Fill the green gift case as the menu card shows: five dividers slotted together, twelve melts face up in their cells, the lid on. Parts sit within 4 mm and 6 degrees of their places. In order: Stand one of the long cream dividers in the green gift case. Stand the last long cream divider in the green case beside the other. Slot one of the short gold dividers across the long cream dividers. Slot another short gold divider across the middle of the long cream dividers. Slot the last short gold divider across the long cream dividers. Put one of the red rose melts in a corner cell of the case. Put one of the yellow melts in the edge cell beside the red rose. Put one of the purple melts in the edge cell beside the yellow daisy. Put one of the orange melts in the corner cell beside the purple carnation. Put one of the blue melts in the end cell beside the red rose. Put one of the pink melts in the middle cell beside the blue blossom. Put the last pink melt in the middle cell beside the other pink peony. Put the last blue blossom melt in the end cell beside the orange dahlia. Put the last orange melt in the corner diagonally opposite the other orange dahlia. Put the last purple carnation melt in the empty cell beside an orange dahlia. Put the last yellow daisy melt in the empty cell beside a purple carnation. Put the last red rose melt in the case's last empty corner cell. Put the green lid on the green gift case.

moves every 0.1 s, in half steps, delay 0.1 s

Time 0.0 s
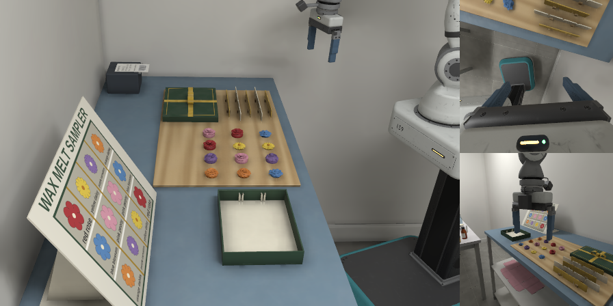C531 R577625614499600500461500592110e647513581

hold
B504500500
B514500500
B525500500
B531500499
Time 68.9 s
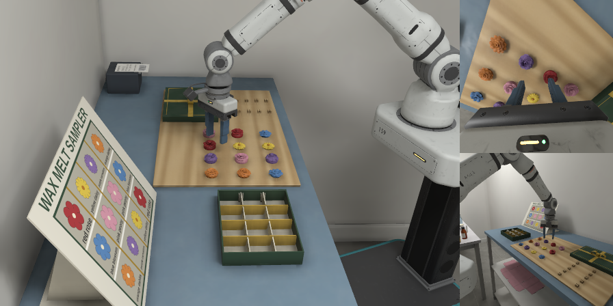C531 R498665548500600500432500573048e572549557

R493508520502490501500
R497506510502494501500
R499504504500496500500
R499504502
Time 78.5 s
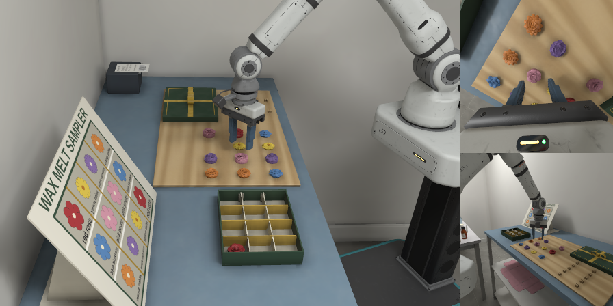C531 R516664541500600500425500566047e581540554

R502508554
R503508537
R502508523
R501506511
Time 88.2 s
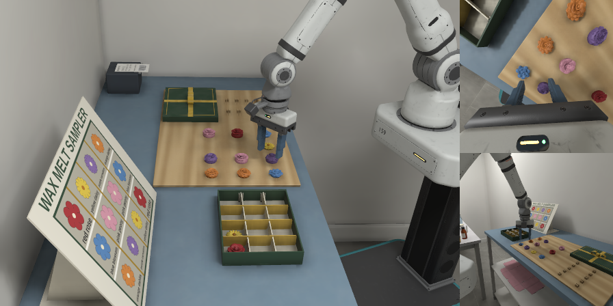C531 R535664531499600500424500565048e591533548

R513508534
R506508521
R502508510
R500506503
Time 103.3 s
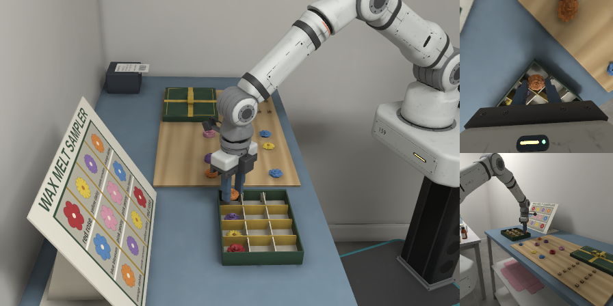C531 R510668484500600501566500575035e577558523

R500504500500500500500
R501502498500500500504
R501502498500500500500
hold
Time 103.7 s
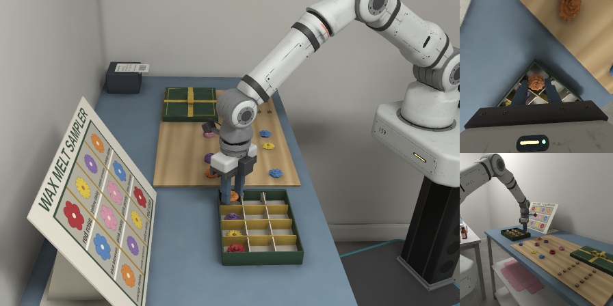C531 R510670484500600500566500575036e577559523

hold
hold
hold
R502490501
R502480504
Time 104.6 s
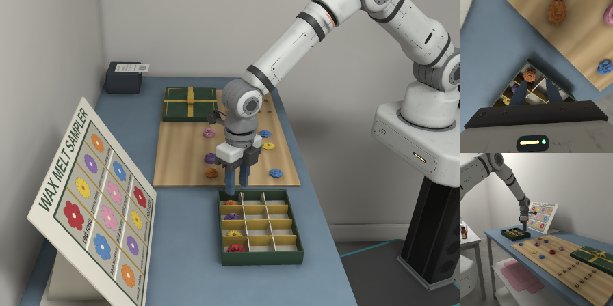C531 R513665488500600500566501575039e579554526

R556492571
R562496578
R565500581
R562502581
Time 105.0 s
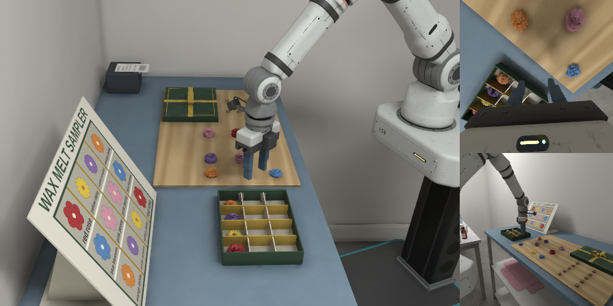C531 R525663504499600499566501575048e586542534

R554506569
R544508556
R532510540
R522510527
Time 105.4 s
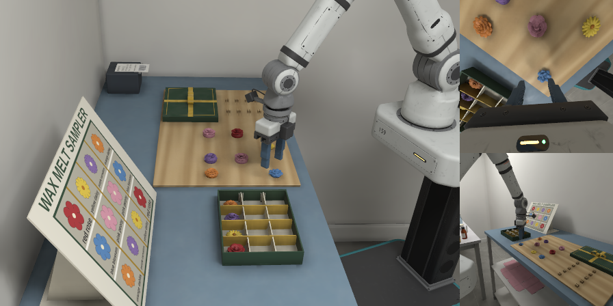C531 R536665518500600499566501575048e591535541

R511508515
R505508507
R502506504
hold
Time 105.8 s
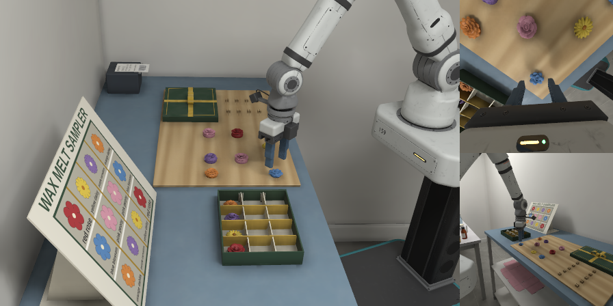C531 R538667521500600500566500575048e591534543

R500500500
hold
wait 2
R501510498
R501520498
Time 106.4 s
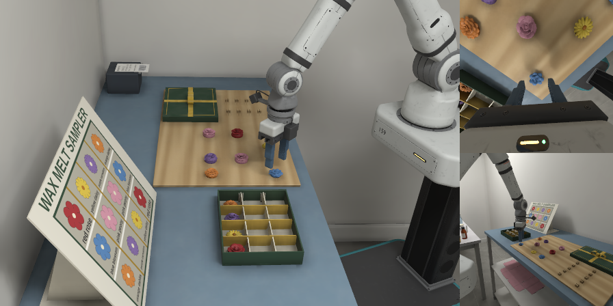C531 R538667521500600500566500575048e591534543

R501528498
R500530500
R500524500
R500518500
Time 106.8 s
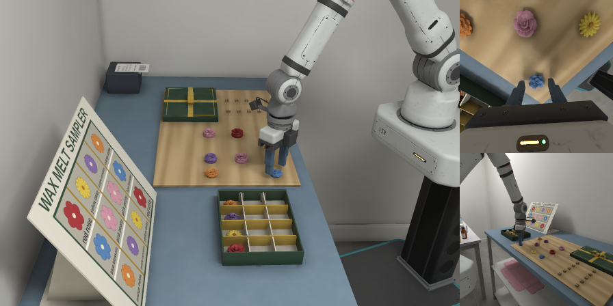C531 R538672521500600500566500575048e588537541

R500512500
R500508500
hold
hold
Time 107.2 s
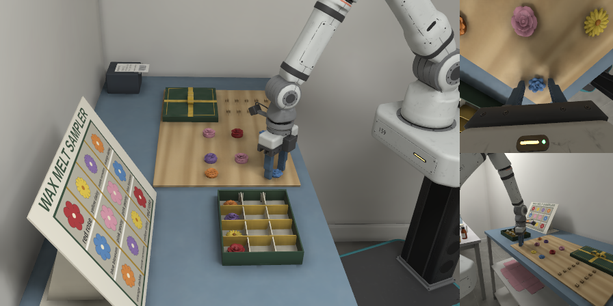C531 R538675521500600500566500575048e586539541

R502500501500500500485
hold
R500500500
hold
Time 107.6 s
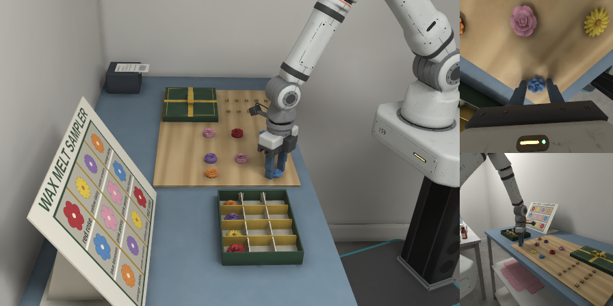C531 R538676521500600500566500575037e586539541

hold
hold
R500490500500500500496
R500478500
R501464496
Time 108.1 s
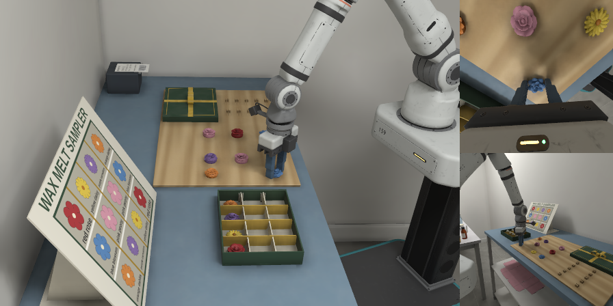C531 R538675521500600500566500575035e586539541

R499456486
R493454462
R488460440
R483474418
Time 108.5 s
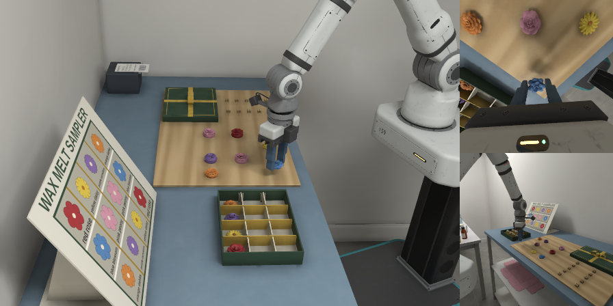C531 R537666517500600500566500575035e591535541

R479486404
R479494398500500500500
R480498397
R480500399
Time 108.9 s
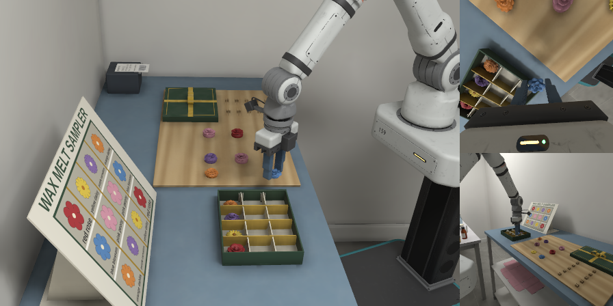C531 R534662498500600500566500575035e591538532

R479500398
R479500398
R480500397
R479502398
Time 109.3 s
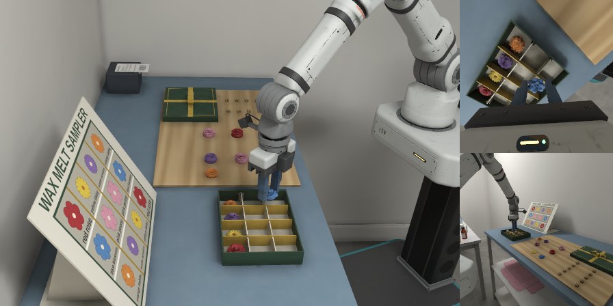C531 R530662475500600501566499575035e589547520

R479504401
R484506413
R487506429
R490508450
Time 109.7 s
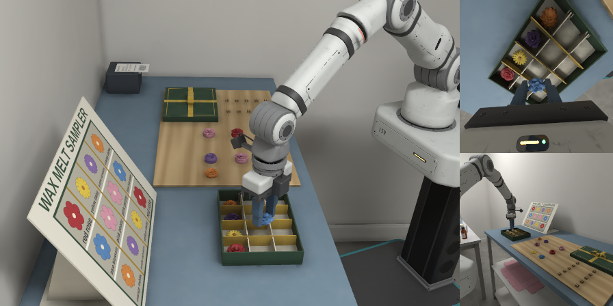C531 R526663454500600501566499575035e586559509

R493508468
R497506482
R498506490
hold
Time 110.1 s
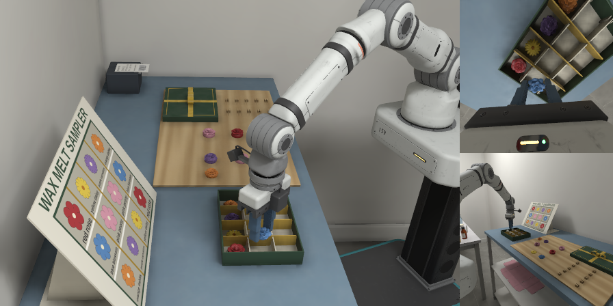C531 R524665446500600500566500575035e585566505

R498502499
hold
hold
hold
R502506501
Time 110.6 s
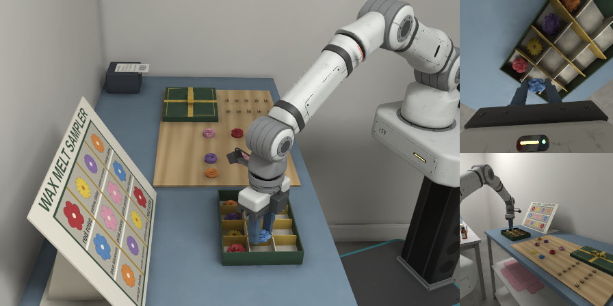C531 R524666445500600500566500575035e585567504

R503512503
R502516501
R502514501
R500512500
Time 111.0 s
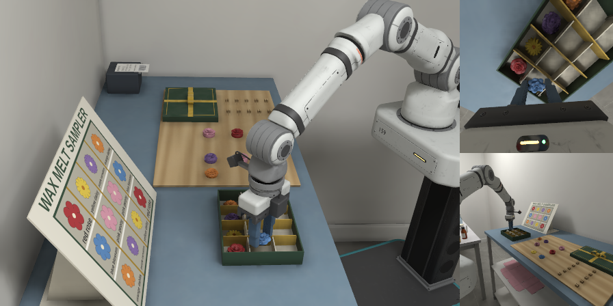C531 R524668446500600500566500575035e585568504

R500508500
R500504500
R500502500502500501510
R500502500502500501503
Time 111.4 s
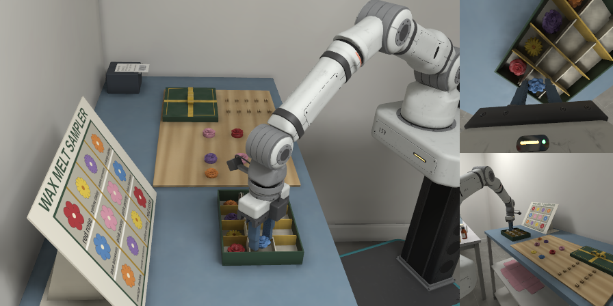C531 R524670446500600500566500575035e584569504

R500500500500500500500
R500500500
hold
hold
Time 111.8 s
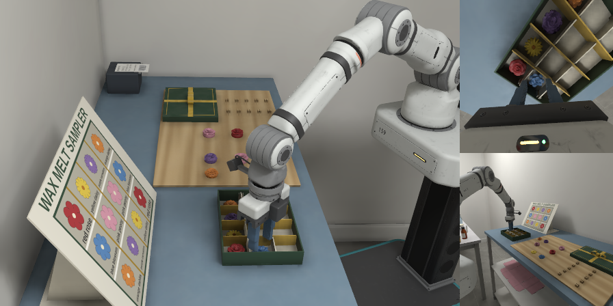C531 R524670446500600500566500575038e584569504

hold
hold
R500490500
R500480503
R500474518
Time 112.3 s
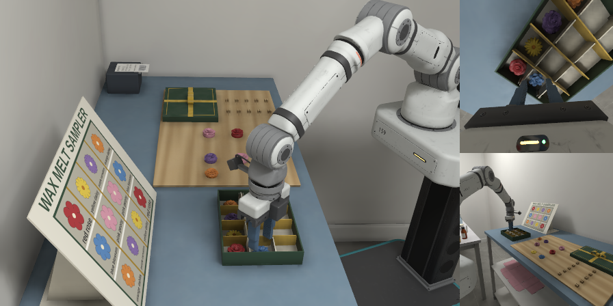C531 R524669446500600500566500575038e585569504

R499476538500500500510
R497480560
R495486577
R494492591
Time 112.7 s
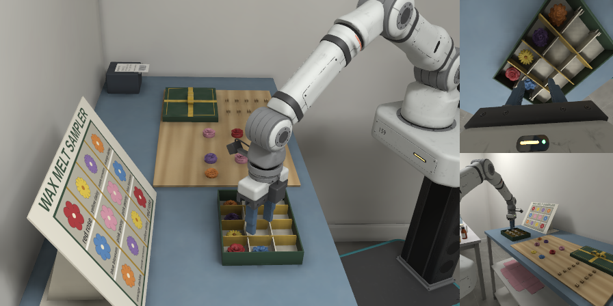C531 R524664455500600500566500575048e585562508

R493496599
R493498601
R495500603
R495500603
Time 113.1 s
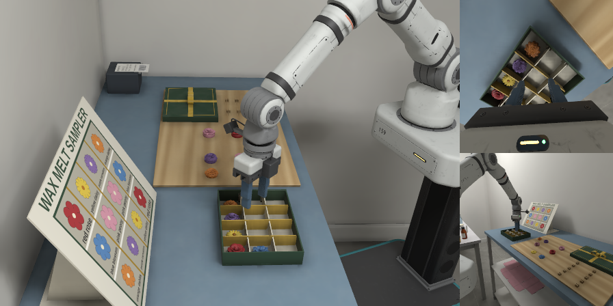C531 R522664477500600500566500575048e585552519

R493498604
R493498604
R492500603
R493500601
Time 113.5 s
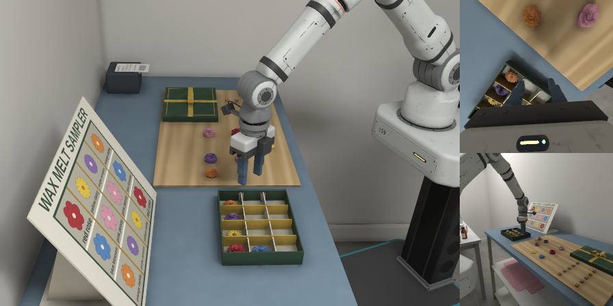C531 R520664499500600500566500575048e584545531

R493500601
R495500603
R494502600500500500500
R495506587
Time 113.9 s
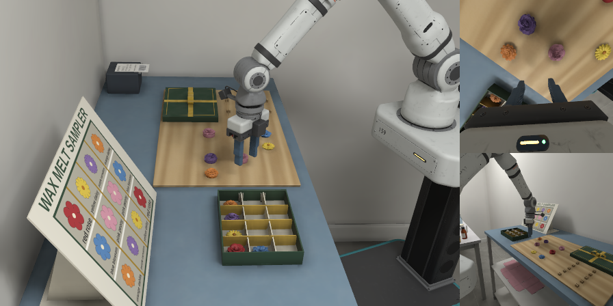C531 R518664521500600500566500575048e583541542

R495506571
R494506550
R497508534
R500508518
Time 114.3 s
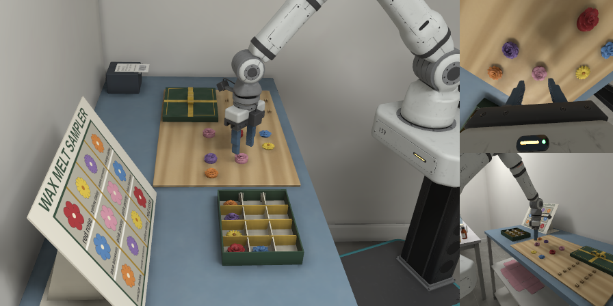C531 R517665535500600500566500575048e581540550

R499506510
R499504504
hold
R500502500
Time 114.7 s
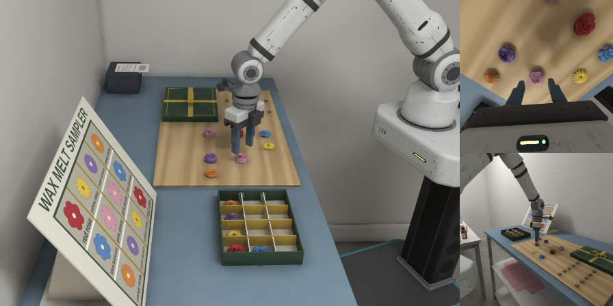C531 R516667537500600500566500575048e581541551

hold
hold
hold
R501508498
R501518498498500499500
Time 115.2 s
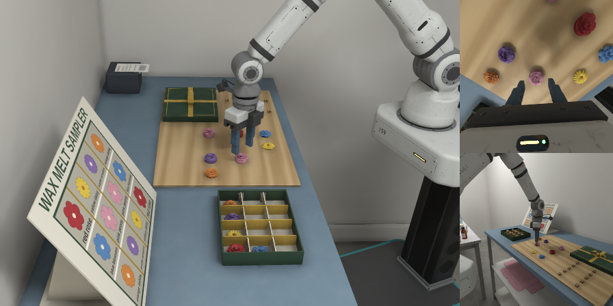C531 R516667537500600500566500575048e580541551

R501524498
R500526500
R502522501
R500518500
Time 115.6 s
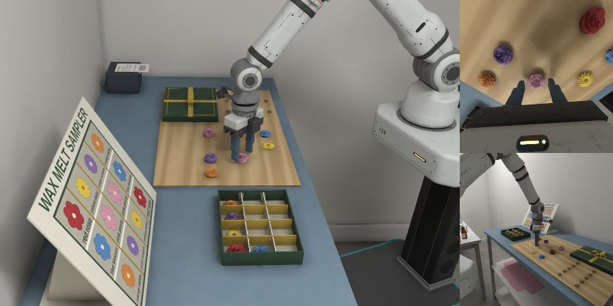C531 R517672537500600500566500575048e578544551

R500512500
R500508500
hold
hold
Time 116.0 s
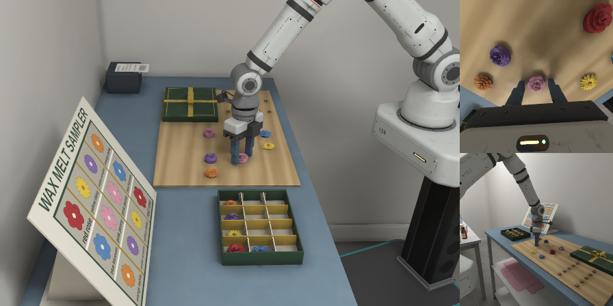C531 R517675537500600500566500575048e576545551

R500500500500500500484
hold
hold
hold
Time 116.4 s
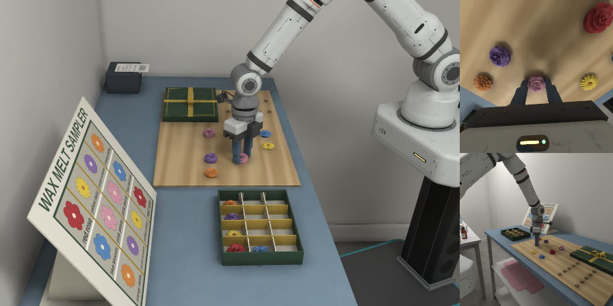C531 R516675537500600500566500575035e576546551

hold
R502500501500500500497
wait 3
R500490500
R500478497
R501464493
